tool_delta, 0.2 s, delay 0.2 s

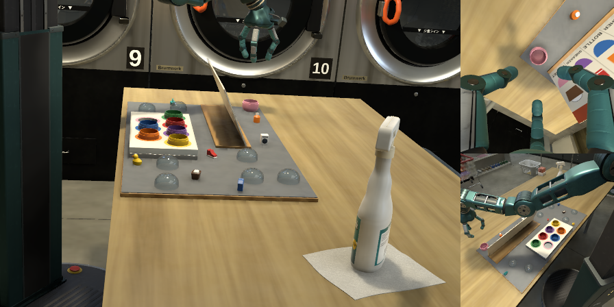R 111 366 2156, 0 100 0, -95 0 -32, 66, tips 0 -41 153, 36 21 152, -35 20 152. Base. Camera 560, 2 31 95, 100 -8 0

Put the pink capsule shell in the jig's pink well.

R500500543500500500499i500500500m500500500 B500500500
